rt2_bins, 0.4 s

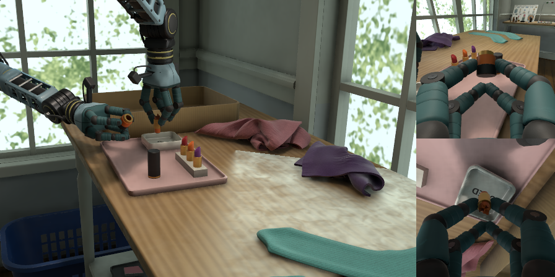R 547 -264 836, 6 4 -100, -14 99 3, 10, tips 19 -14 129, 19 12 130, -19 5 130, -19 -5 130. L 422 -290 837, 19 -98 -7, -98 -19 0, 18, tips 19 18 130, 19 -16 131, -19 -5 130, -19 5 130. Camera -101 -1163 1126, 63 72 -29, 75 -66 2

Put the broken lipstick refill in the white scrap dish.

0 128 128 128 127 128 129 255 128 128 128 128 128 128 128 128 128 128 128 128 128 128 128 128 128 128 248 128 128 128 128 128 128 128 128 128 128 128 128
